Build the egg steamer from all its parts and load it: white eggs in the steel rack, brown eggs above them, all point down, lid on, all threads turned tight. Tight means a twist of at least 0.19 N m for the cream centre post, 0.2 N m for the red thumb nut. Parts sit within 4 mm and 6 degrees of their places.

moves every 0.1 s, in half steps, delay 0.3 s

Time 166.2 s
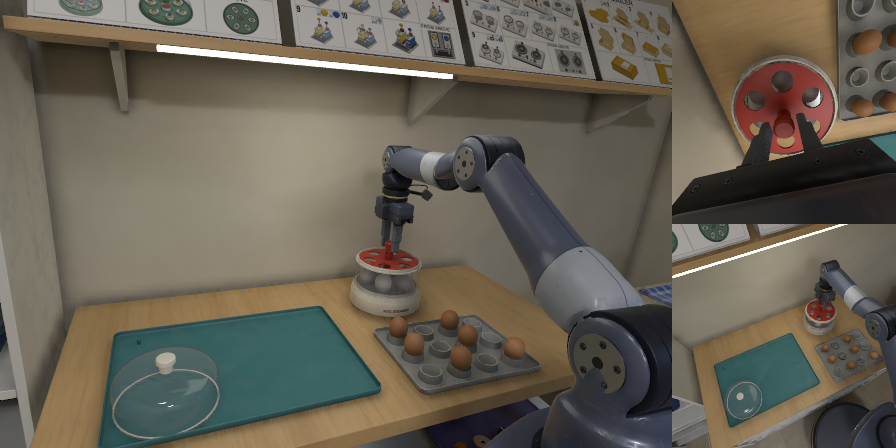C518 R542598512500600500553500415037e569526433

R501498498500380500500
R501498498500382500500
R501498498500382500500
R503498499501380498500
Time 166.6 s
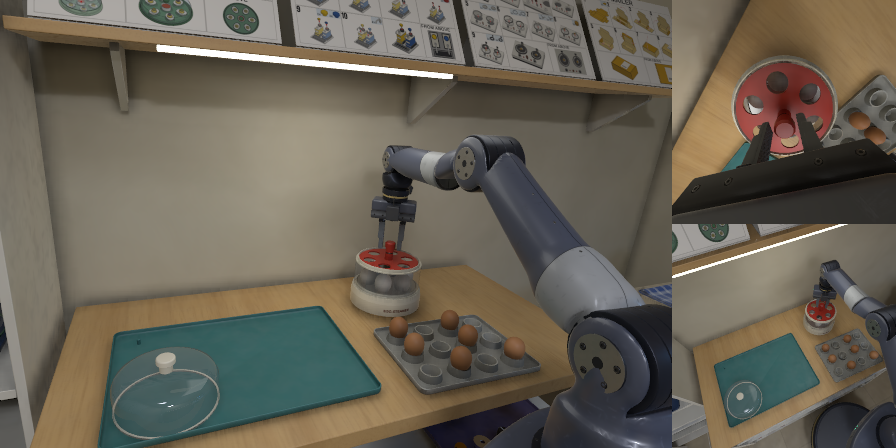C518 R542598512500600500600500490037e569526433

R503498499501380498500
R501498498500380500500
R499500497500380500500
R501500498500382500500
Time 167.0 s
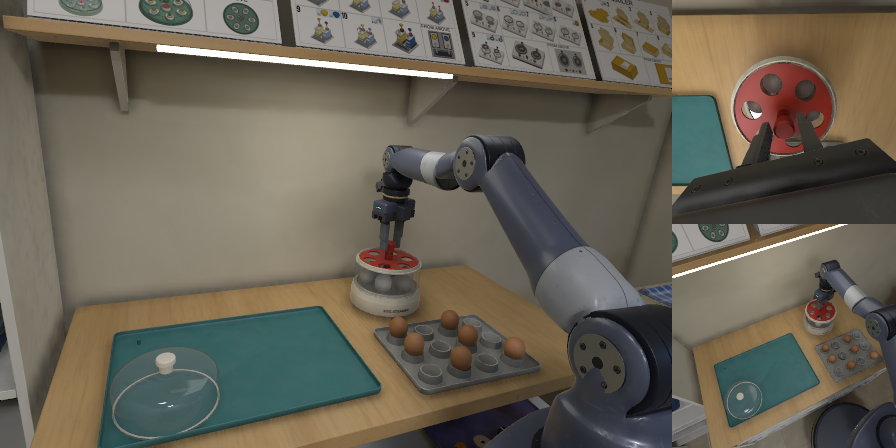C518 R542598512500600500570500571037e569526433

R501498498500378500500
R501498498500380500500
R501498498501384498500
R501498498503382499500
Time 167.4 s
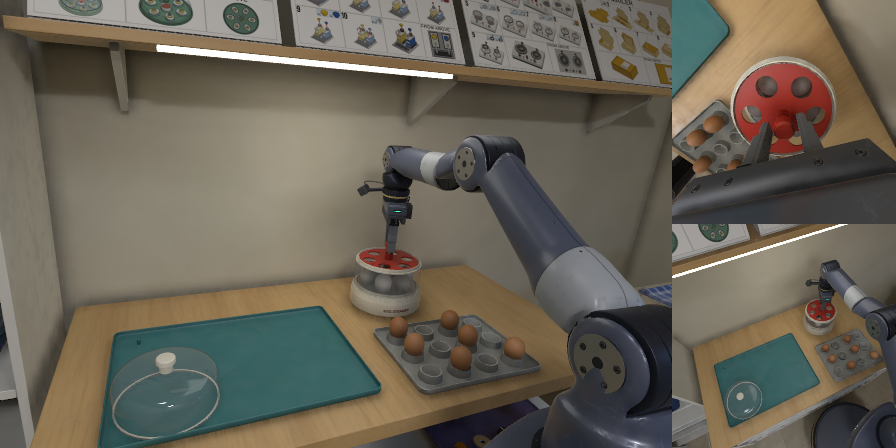C518 R542599512500600500487500599037e569526433

R501498498500382500500
R502498497500378500500
R501500498500390500500
R501496498500432500500
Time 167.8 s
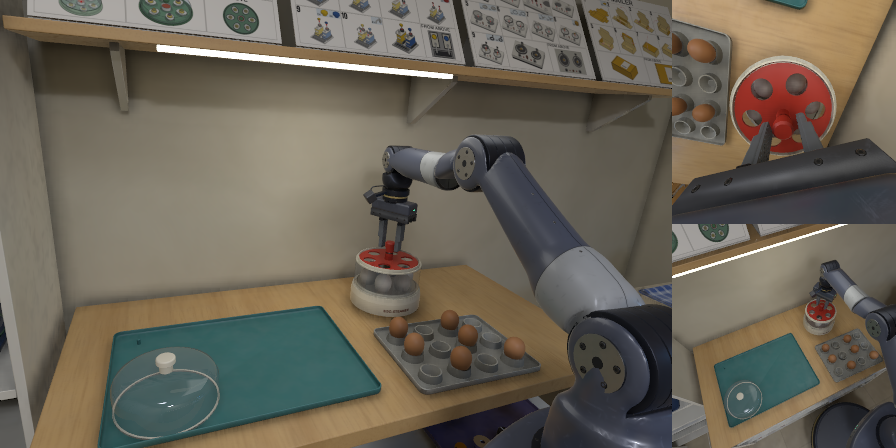C518 R542598512500600500414500552037e569526433

hold
hold
R501498498502500501500
hold
